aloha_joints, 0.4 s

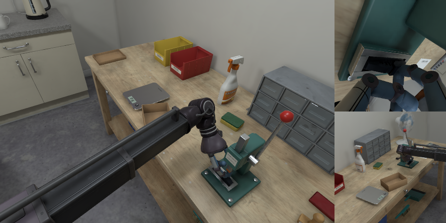R joints 81 170 187 -39 -96 97, 21 -786 46, -63 0 -77, -77 0 63, 28, tips 0 27 98, 8 20 148, -3 17 145. Torso joints 555. Camera -171 -391 673, 60 -44 -67, -56 -83 4
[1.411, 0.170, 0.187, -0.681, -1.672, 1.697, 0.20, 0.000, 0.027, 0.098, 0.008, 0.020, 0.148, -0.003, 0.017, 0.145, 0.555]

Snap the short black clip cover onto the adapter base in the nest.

[1.394, 0.170, 0.188, -0.781, -1.688, 1.695, 0.12, 0.000, 0.027, 0.097, 0.007, 0.011, 0.147, -0.005, 0.008, 0.146, 0.555]
